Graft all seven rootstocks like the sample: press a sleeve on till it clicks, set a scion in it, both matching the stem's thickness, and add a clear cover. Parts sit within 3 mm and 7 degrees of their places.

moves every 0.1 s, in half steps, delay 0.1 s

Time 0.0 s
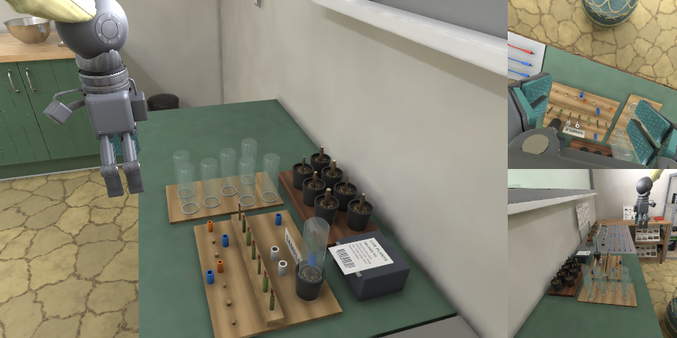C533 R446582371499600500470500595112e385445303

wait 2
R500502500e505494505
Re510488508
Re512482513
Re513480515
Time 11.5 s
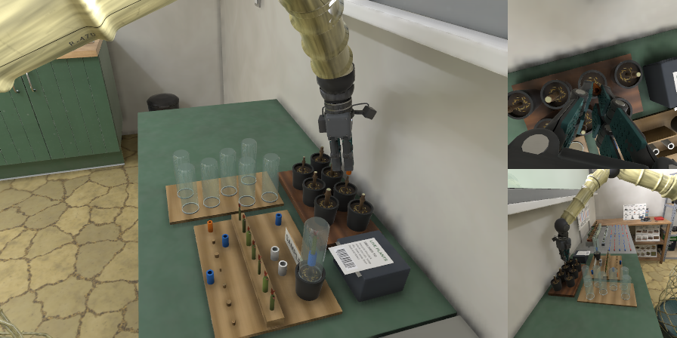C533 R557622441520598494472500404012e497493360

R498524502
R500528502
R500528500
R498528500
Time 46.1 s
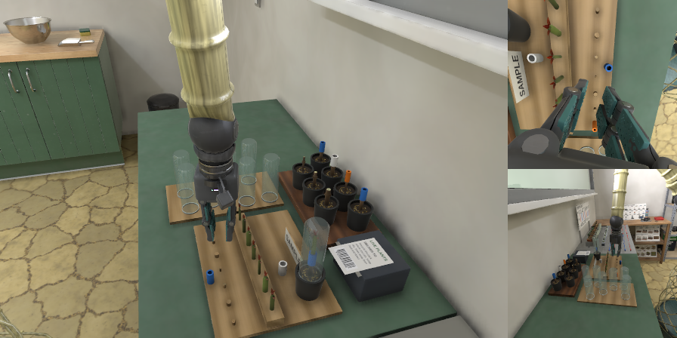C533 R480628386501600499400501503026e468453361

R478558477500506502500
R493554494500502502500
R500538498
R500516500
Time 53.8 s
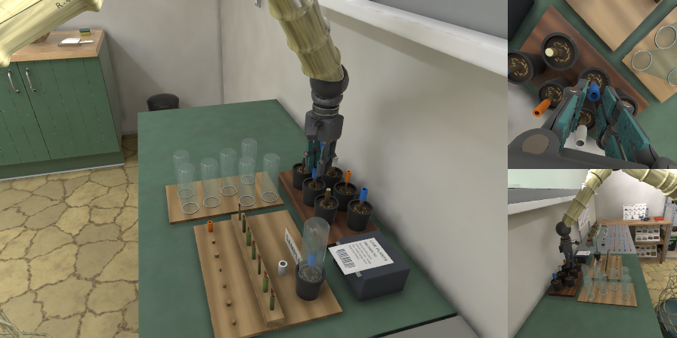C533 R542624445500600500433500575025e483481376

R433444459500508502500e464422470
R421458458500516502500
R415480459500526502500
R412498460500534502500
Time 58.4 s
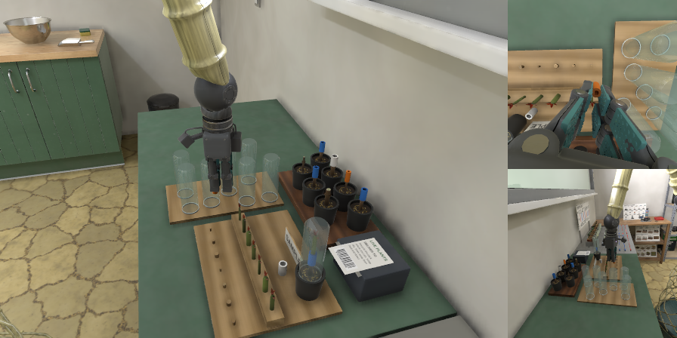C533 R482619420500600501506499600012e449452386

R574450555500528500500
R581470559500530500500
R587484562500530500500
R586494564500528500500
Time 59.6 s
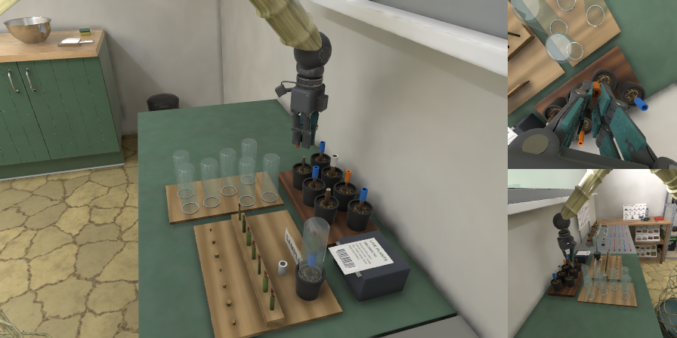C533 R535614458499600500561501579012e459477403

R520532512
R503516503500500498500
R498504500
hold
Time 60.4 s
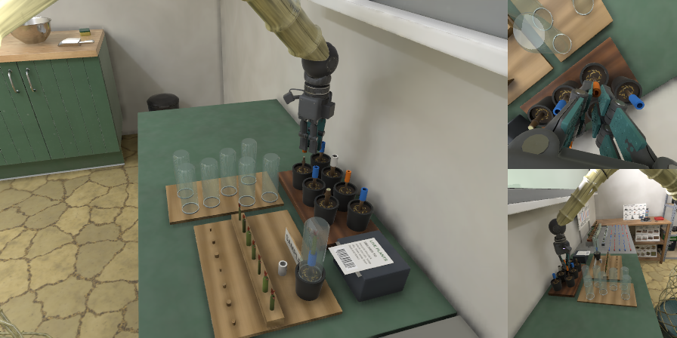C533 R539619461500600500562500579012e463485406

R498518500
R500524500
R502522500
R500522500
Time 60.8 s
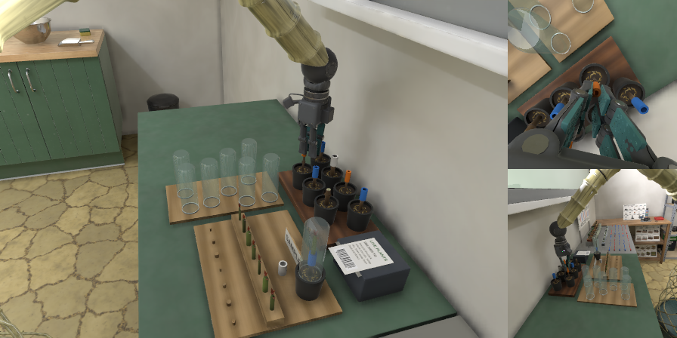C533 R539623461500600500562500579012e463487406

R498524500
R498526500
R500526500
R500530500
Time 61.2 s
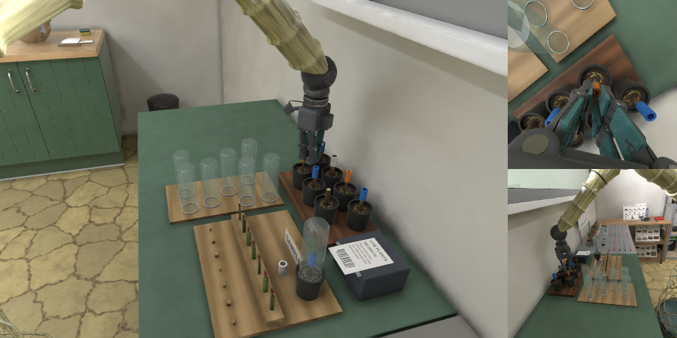C533 R539627461500600500562500579012e465491407

R500538500
R500540500
hold
hold
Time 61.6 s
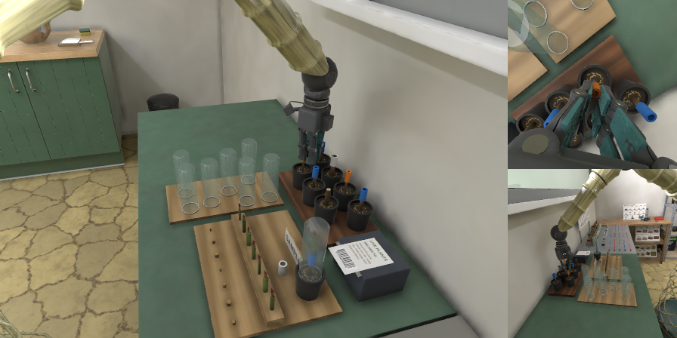C533 R539628461499600501561500579012e466492407

hold
R498516500
R498498500
R498496500
R498494500500500498510
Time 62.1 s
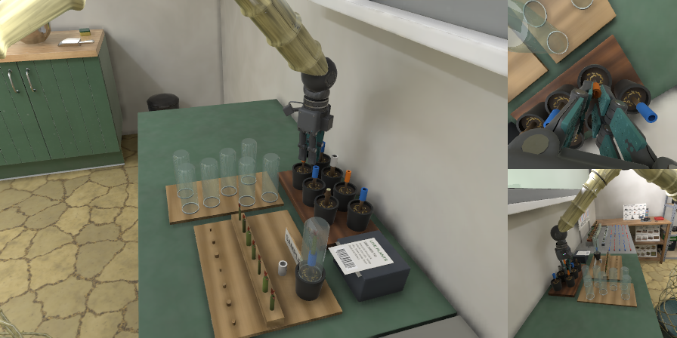C533 R539628461499600500562500579012e465491407

hold
R500496502
hold
hold
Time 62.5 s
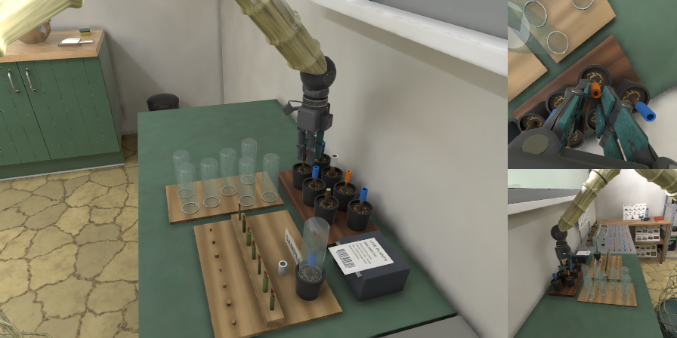C533 R539627461500600501562499579022e464490407

hold
hold
R498486500
R498470498
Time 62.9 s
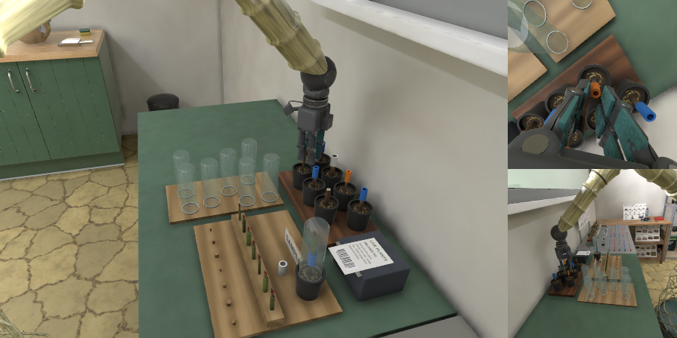C533 R539627461500600501562499579022e464489407

R497448493
R493436484500502500524
R484450460500510500500
R475478435498518502500
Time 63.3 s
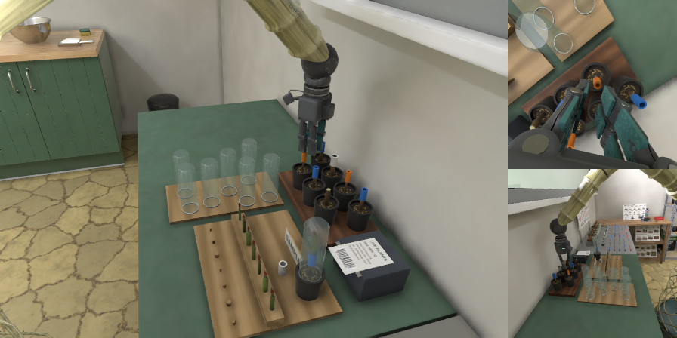C533 R539617459500600501562499578022e462483405

R471504418500522502500
R471516410500522500500
R467520405500524500500
R466520404500524502500
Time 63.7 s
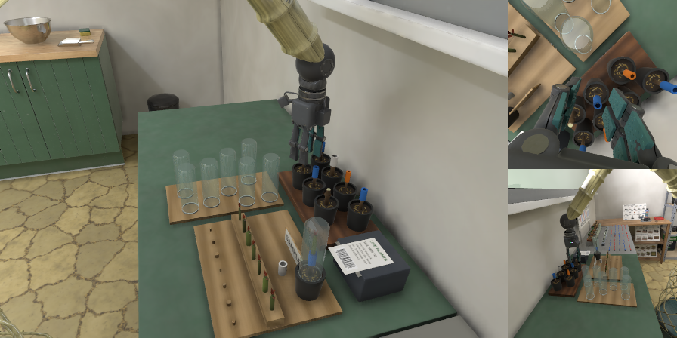C533 R533616442501600501573499568046e459472399

R467520405498522502500
R467522405498524502500
R467520405498524500500
R467520405500522500500
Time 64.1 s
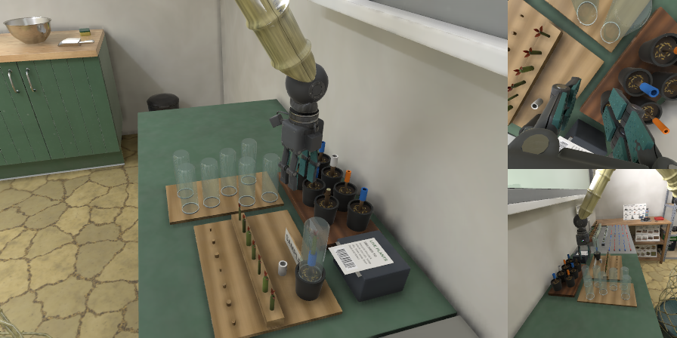C533 R525621421500600500584500554046e459466392

R467520405500522500500
R467520405500524502500
R468518411498522502500
R470518420498520502500e519490461
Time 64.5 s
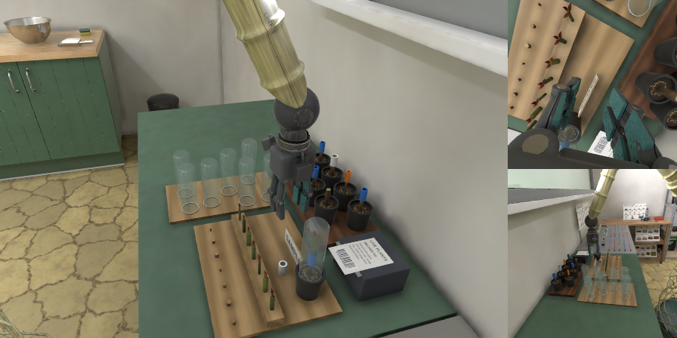C533 R518625400500600501592499538046e462461384

R478514440500514500500e518494465
R488508463500508500500e511496480
R495502485
R497500497
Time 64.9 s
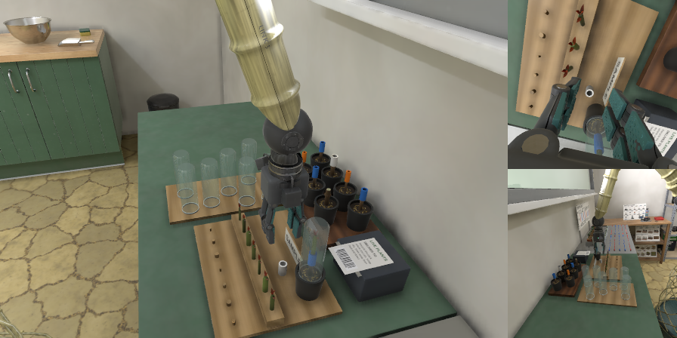C533 R514628386500600501596500528046e466460376

hold
hold
R500506500500502500482
R500514502
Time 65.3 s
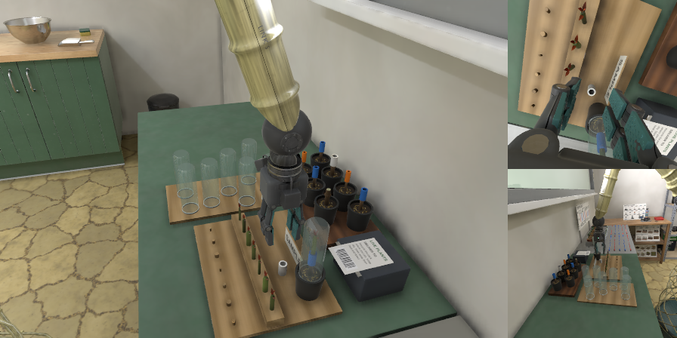C533 R513628386500600500596500528046e466460376

R500516502
R502520502
R502546502
R502574502
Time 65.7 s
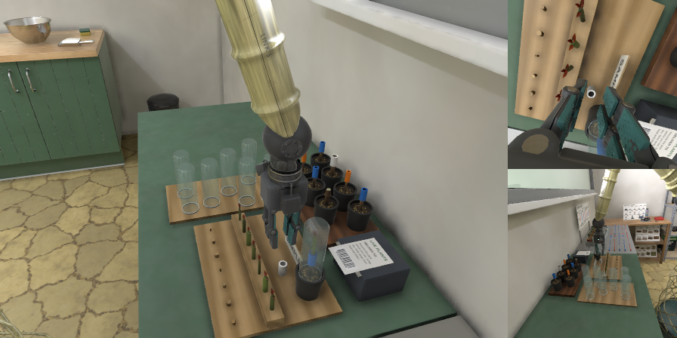C533 R514632387500600500596500527028e468462377

R502580502
R502566502
R500540502
R498520500
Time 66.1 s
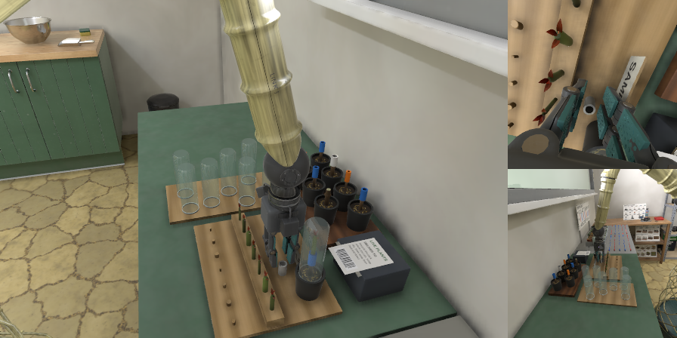C533 R514649387500600500596500527028e478476380

hold
R498502500
hold
R498498500500500500472
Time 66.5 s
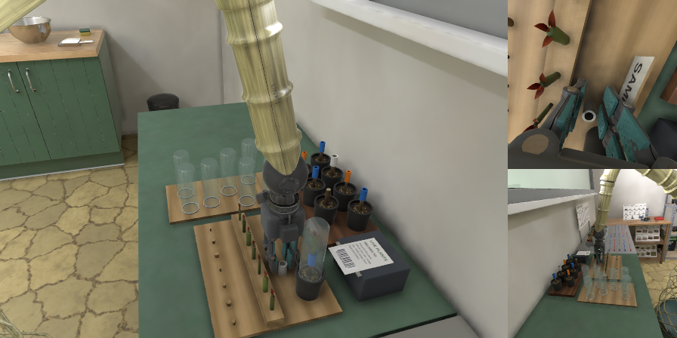C533 R514650387500600500596500527028e479477379

hold
hold
hold
hold
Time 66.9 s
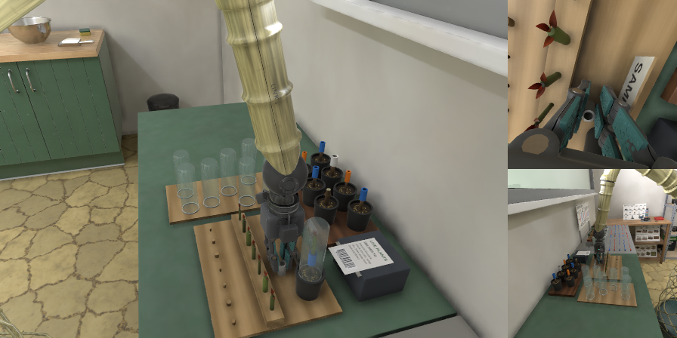C533 R514650387500600500596500527018e478477379

hold
R500484500
R502466502
R509440516
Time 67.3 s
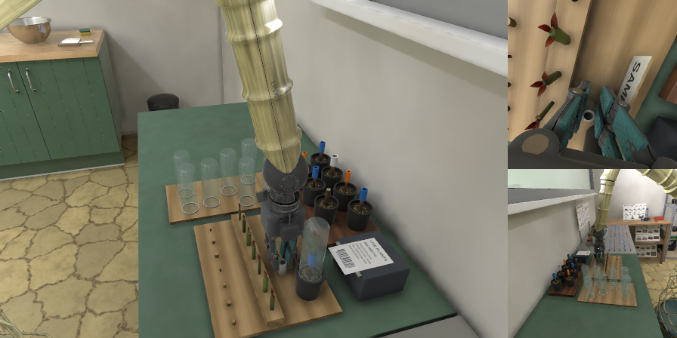C533 R514648387500600500596500527018e478476379

R519420533
R534420552
R544432569e455480535
R556446580e467496540
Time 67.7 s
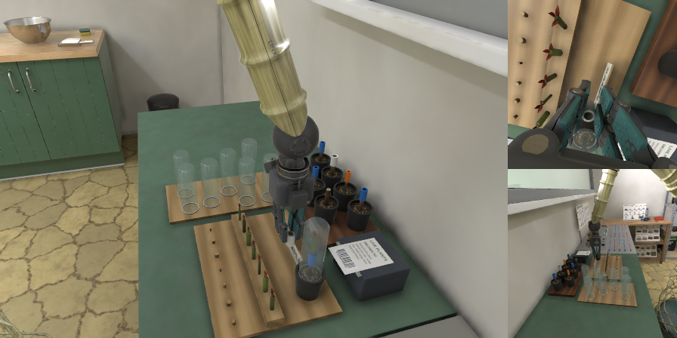C533 R520632396500600500596500527018e468467383

R560454583e475508542
R559460585e483518539
R557464586
R557468584
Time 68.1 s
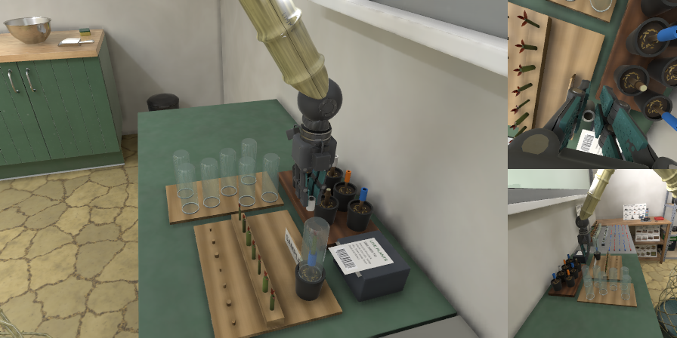C533 R533623414499600500596501527018e462468392

R557476576
R545488555
R530500531
R514502511
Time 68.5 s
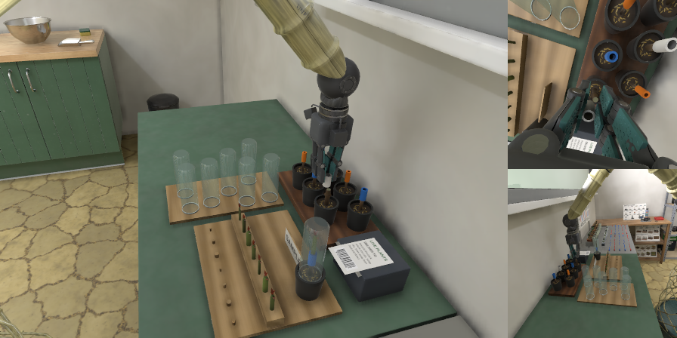C533 R543619428499600500596501527018e462476399

hold
hold
hold
R500508500
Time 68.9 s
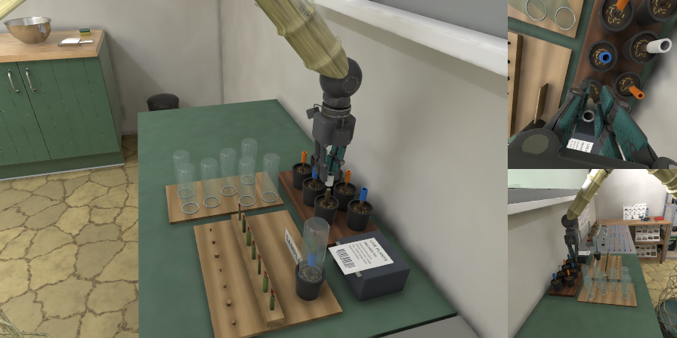C533 R544619429500600500596500527018e463477399

R500518500
R500522500
R500518502
R500520502
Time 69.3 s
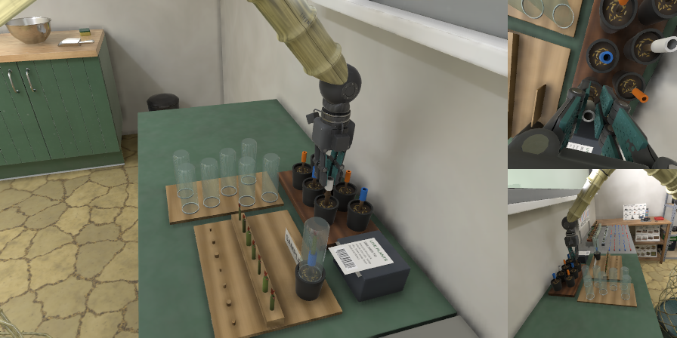C533 R545623429500600500596500527018e464479400

R498524500
R498526500
R498526500
R498526500
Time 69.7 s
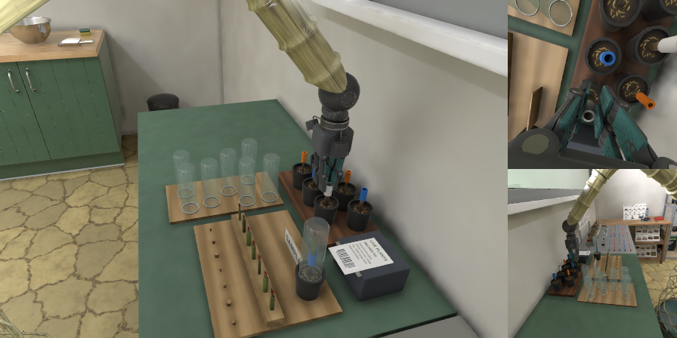C533 R545627429500600500596500527018e466482401

R498532500
R498534500
hold
hold
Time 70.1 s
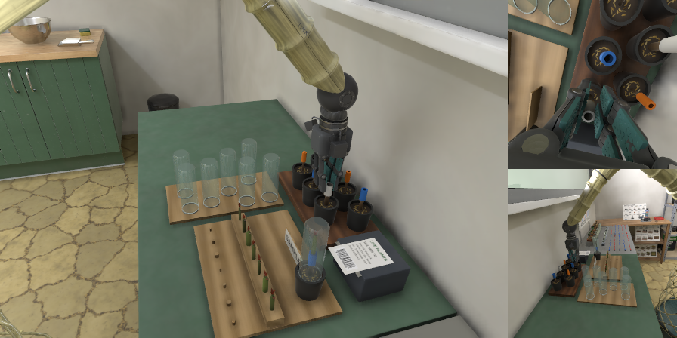C533 R545627429501600499596499527018e465483402

hold
R498514498
R498498498
R498496500
R498496500502500500510
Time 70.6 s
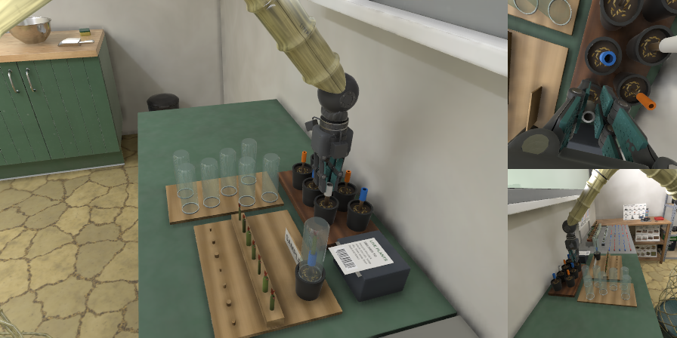C533 R545627429500600500596500527018e465482401

hold
hold
hold
hold
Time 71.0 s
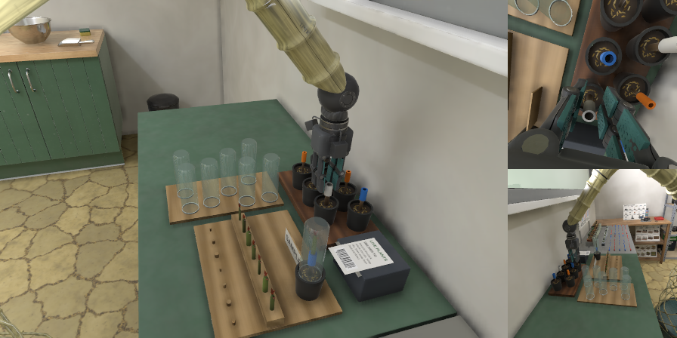C533 R545627429500600500596500527028e465482401

hold
R496488509
R494478517e492488500
R495482513e508486481
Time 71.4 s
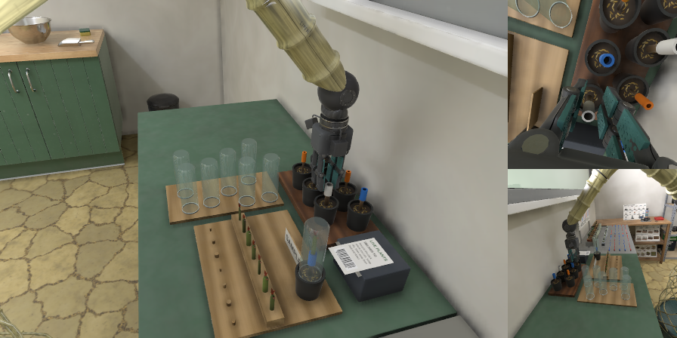C533 R544625430500600500596500527028e465482401

R497494503e527488459
Re536488448
Re538492449
Re538494449
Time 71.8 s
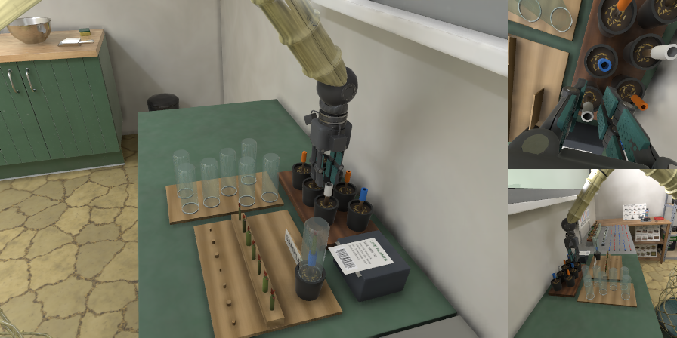C533 R544624431500600500596500527028e471478391

Re536498448
Re536500448
Re536502446
Re536504446
